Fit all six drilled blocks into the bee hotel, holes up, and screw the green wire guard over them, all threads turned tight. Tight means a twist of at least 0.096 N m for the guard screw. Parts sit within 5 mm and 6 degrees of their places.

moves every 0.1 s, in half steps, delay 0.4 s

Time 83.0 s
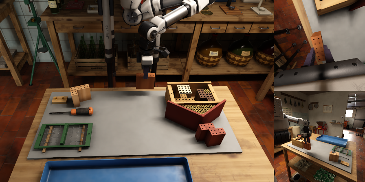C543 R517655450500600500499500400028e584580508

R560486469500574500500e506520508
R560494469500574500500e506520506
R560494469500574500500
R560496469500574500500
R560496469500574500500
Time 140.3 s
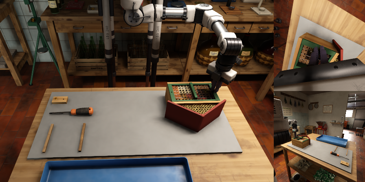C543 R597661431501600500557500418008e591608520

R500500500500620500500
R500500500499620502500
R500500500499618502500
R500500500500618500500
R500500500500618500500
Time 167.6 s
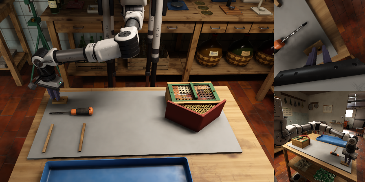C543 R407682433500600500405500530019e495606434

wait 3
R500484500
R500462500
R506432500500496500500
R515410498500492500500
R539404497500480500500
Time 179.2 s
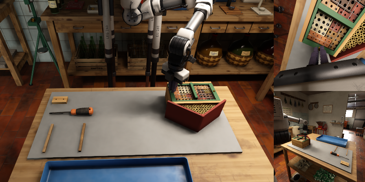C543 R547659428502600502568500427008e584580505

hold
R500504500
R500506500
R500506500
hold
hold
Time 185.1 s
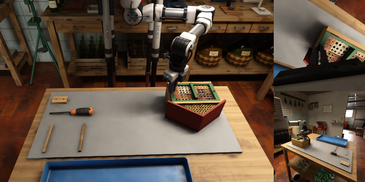C543 R547661428498600501580501560008e589606508

hold
R498502499499506502500
hold
hold
hold
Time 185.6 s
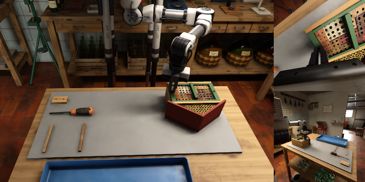C543 R547661428499600501596501474008e589608507

R503500499499500497500
R503500499499500496500
R502500501
R500500500501500498500
hold
R500500500
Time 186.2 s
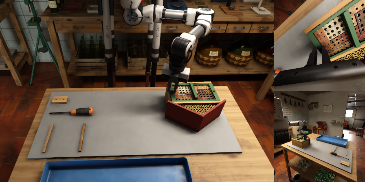C543 R547661428498600500596502471016e589608508

R499500502500492500500
R499500502500454500500
R500500500500412500500
R500500500500388500500
R500500500500382500500e499498497
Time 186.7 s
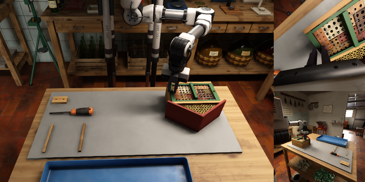C543 R547661428500600500596500471016e589607507

R500500500500382500500
R500500500500382500500
R500502500501382498500
R500500500501382498500
R500500500500382500500
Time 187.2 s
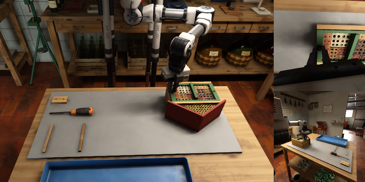C543 R547661428500600500591500540016e589606507

R500498500500382500500
R500500500500382500500
R500500500500384500500
R502500501500384500500
R500500500500382500500
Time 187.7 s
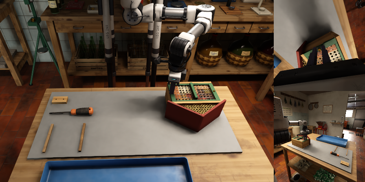C543 R547661428500600500512500599016e589604507

R500500500501382498500e499490502
R500500500501382498500
R500498500500382500500
R500498500498382499500
R500500500499382497500
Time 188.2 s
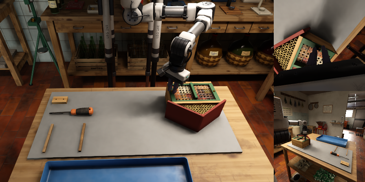C543 R547661428499600500421499562016e589601508

R500500500501382498500
R500500500500382500500e498490499
R500500500500382500500
R500500500500382500500
R500500500500382500500
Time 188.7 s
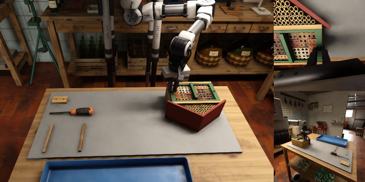C543 R547661428500600500407500464016e588597508

R500500500500382500500
R502500501501382498500
R500500500501382498500
R500500500500390500500e496484499
R500500500500428500500
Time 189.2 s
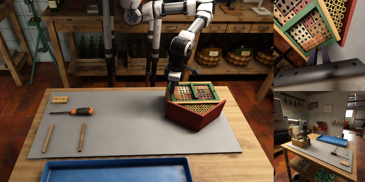C543 R547661428500600500483500402016e587593508

hold
hold
R500500500500500500484
hold
hold
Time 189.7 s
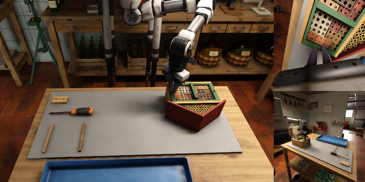C543 R547661428500600500568500426016e586588507

hold
hold
hold
R501500498500508500500
R501500498500546500500
R501500498500590500500
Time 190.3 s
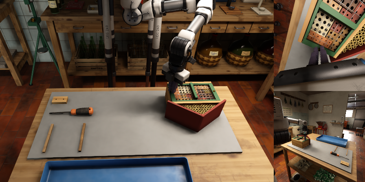C543 R547661428500600500569500428008e586588507

R500500500499614502500
R500500500499620502500
R500500500499620502500e506528502
R500500500500620500500
R500500500500618500500
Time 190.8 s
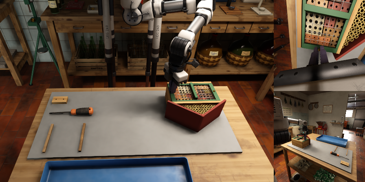C543 R547661428501600500535500406008e587589507

R500500500499618502500
R500500500499620502500
R500500500500620500500
R499500502500618500500e504522501
R499500502500618500500
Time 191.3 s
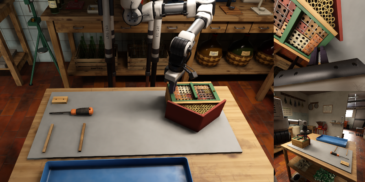C543 R547661428500600500437500422008e588594508

R499500502500620500500
R499500502502620501500
R502500501502620501500
R502500501502620501500
R502500501499618502500e501516503
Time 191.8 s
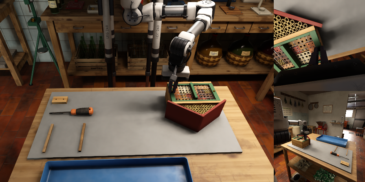C543 R547661428500600499401500515008e589599508

R502500501499618502500
R502500501500618500500
R502500501500620500500
R502500501500620500500
R503500499500620500500
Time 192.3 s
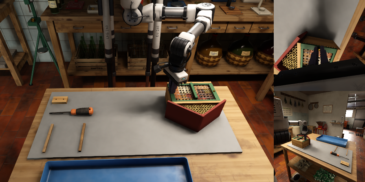C543 R547661428499600500463500593008e589602508

R503500499500618500500e502514501
R503500499500618500500
R503500499500620500500
R501500498498620499500
R501500498498618499500
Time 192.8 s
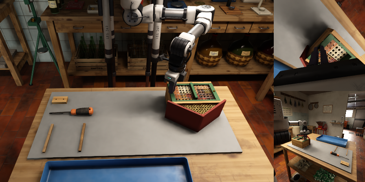C543 R547661428500600500562500578008e589605508

R501500498500612500510
R501500498500574500508
hold
hold
R500500500500500500500
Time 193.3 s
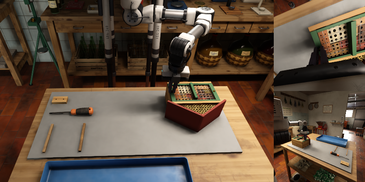C543 R547661428500600500599500486008e589607507

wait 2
R500500500500454500500
R500500500500406500500e500500500
R500500500500382500500
R500500500500382500500
R500500500500382500500
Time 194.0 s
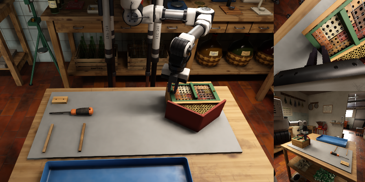C543 R547661428500600500594500466016e589607507

R500500500500380500500
R500500500501380498500
R500500500501380498500e501496503
R498500499500380500500
R500500500500380500500
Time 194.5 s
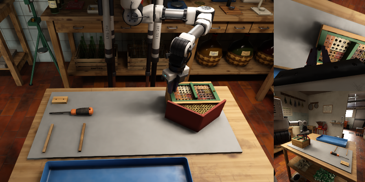C543 R547661428500600500579500562016e589606507

R500500500500382500500
R500500500500382500500
R500500500500380500500
R500498500501380498500
R500500500501380498500
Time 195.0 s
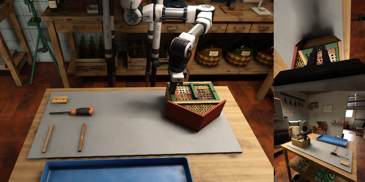C543 R547661428500600500486500599016e589604507

R500500500500382500500e499492502
R500500500498382499500
R500498500498380499500
R500500500501380498500
R500500500500380500500
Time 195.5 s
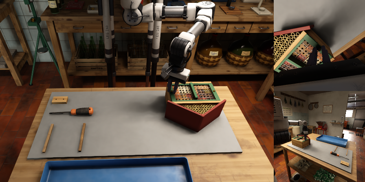C543 R547661428500600500407500538016e589600507

R500500500500382500500
R502500501500382500500e498490499
R502500501500380500500
R500500500500380500500
R499500502501380498500
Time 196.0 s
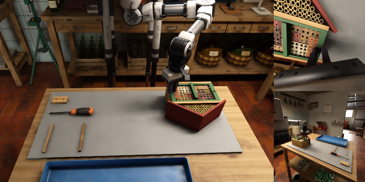C543 R547661428500600499421500439016e588597508

R500500500501382498500
R500500500500382500500
R500500500500388500500
R500500500500426500500
R500500500500470500500
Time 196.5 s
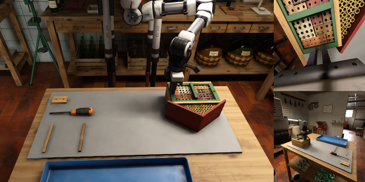C543 R547661428501600500513500401016e588593508

hold
R500500500500500500484
hold
hold
hold
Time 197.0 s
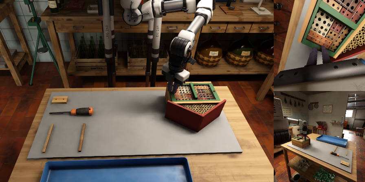C543 R547661428500600500570500428016e586588507

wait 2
R500500500500508500500
R500500500500546500500
R500500500500590500500e506522502
R500500500500614500500
R500500500499618502500
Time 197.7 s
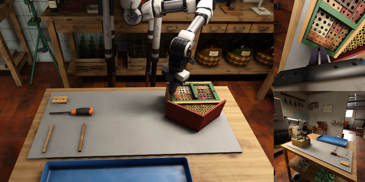C543 R547661428500600500569500428008e586588507

R500500500499618502500
R500500500500620500500
R500500500500620500500e504524499
R500500500500620500500
R500500500500618500500
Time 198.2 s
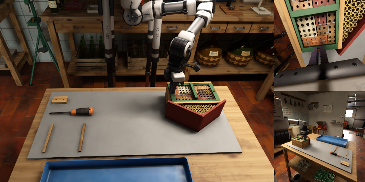C543 R547661428500600500505500400008e587592508

R500500500500618500500
R500500500499620502500
R500500500501620503500
R500500500502618501500e503520499
R500500500500618500500
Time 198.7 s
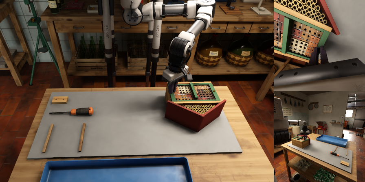C543 R547662428500600500416500446008e588597508

R500500500500620500500
R502500501500620500500
R502500501499620502500
R502500501499618502500
R502500501500618500500
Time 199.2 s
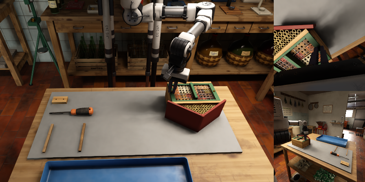C543 R547662428500600500411500545008e589601508

R502500501500620500500e501516498
R500500500500620500500
R500500500500620500500
R500500500500618500500
R503500499500618500500
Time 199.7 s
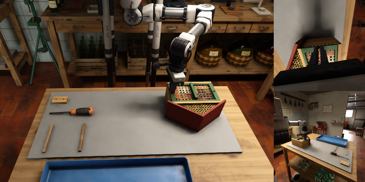C543 R547662428499600500494500600008e589604508

R503500499500620500500
R501500498500620500500
R501500498500620500500e501514498
R501500498499612502510
R501500498499572502508
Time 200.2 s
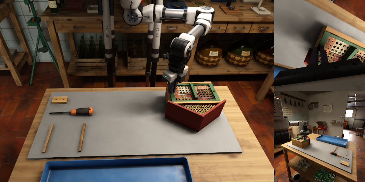C543 R547662428500600501583500556008e589606507

R501500498498530499500
hold
hold
hold
hold
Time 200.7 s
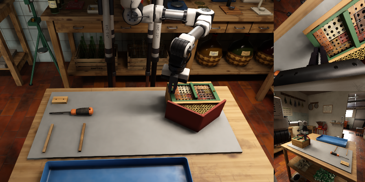C543 R547662428500600501594500467008e589609507

hold
R499500502500454500500
R499500502500406500500
R500500500500382500500
R500500500500382500500
R500498500500382500500
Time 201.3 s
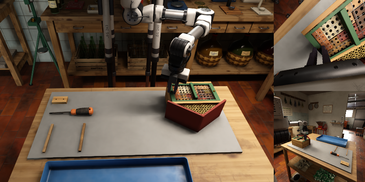C543 R547662428500600500594500466016e589608507

R500498500500380500500
R500500500500380500500
R500500500500380500500
R500500500500380500500
R500498500500380500500
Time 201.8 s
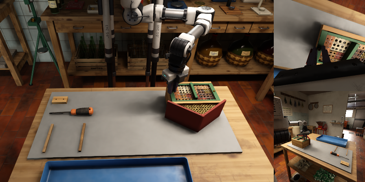C543 R547662428500600500579500562016e589607507

R500500500500382500500
R500500500500382500500
R500500500500380500500e499494502
R500500500500380500500
R500500500501382498500
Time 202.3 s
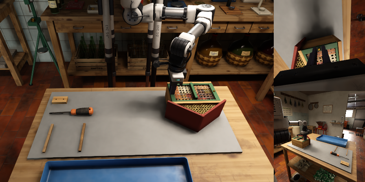C543 R547661428500600500486500599016e589604508

R500498500501382498500
R500500500500380500500
R500500500500380500500
R500500500500380500500e499490502
R500500500501382498500
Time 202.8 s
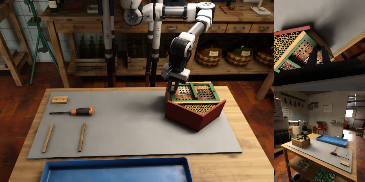C543 R547662428500600500408500538016e589601508

R500500500501382498500
R500500500501380498500
R500498500498380499500
R500498500498380499500e497486501
R500500500500382500500
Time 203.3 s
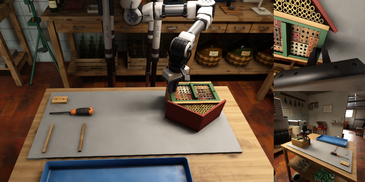C543 R547662428500600500421500439016e588598508

R500502500500382500500
R500500500500380500500
R500498500500388500500
R500498500500428500500
R500500500500470500500
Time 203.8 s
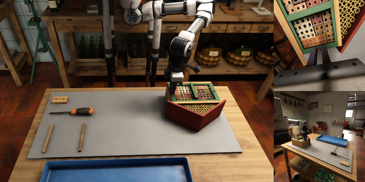C543 R547661428500600500513500401016e588593508

hold
R500500500500500500484
hold
hold
hold
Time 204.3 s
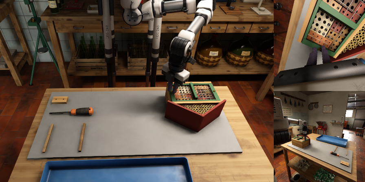C543 R547661428500600500570500428016e587589508

hold
hold
R500500500500508500500
R500500500500546500500
R500500500500588500500e504522499
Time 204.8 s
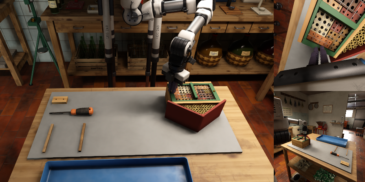C543 R547661428500600500569500428008e587589508

R500500500500614500500
R500500500500618500500
R500500500500620500500
R500500500500620500500
R500500500500620500500e504522501
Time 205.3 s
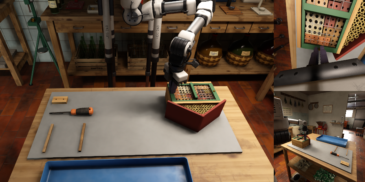C543 R547661428500600500535500407008e587591508

R500500500502618501500
R500500500502618501500
R500500500499620502500
R500500500499620502500
R500500500499618502500
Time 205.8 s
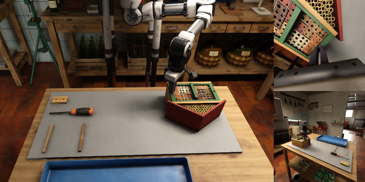C543 R547661428500600499437500423008e588596508

R500500500500618500500e503522499
R500500500500620500500
R500500500500620500500
R500500500500620500500
R500500500500618500500
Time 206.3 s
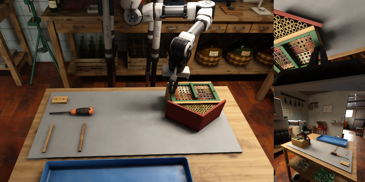C543 R547661428500600500401500515008e589600508

R500500500500618500500
R502500501500620500500
R502500501502620501500e501516498
R500500500502620501500
R500500500500618500500
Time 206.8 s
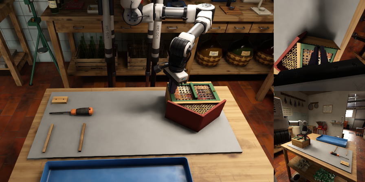C543 R547662428500600500463500593008e589603508

R500500500500618500500
R500500500500620500500
R500500500500620500500
R501500498499620502500
R501500498499620502500
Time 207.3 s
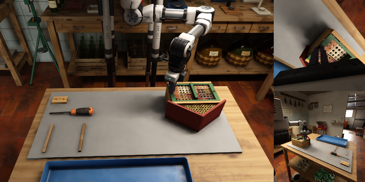C543 R547662428500600500562500579008e589606507

R501500498500612500510e499512496
R500500500500572500508
R500500500500530500500
hold
hold
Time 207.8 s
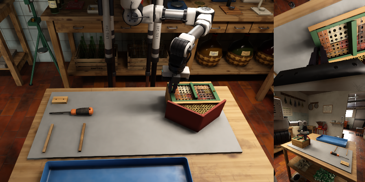C543 R547662428500600500599500486008e589607507

hold
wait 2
R500500500500456500500
R500500500500410500500
R500500500500386500500
R500500500500386500500
